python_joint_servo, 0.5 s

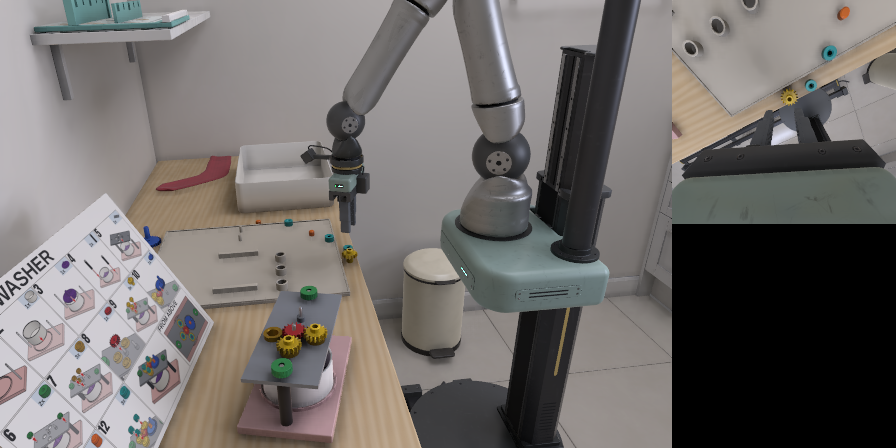R joints 26 10 26 138 -8 34 30, 363 -7 901, -1 0 -100, -40 -92 0, 30. Torso joints 486. Base. Camera 489 995 1372, -9 -90 -42, -99 11 -3
arm.servo_j([0.461, 0.175, 0.462, 2.409, -0.132, 0.586, 0.521])
arm.gripper.move(0.030)
torso.move(0.486)
base.move(0.000, 0.000, 0.000)

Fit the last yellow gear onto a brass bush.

arm.servo_j([0.413, 0.292, 0.385, 2.448, -0.257, 0.437, 0.618])
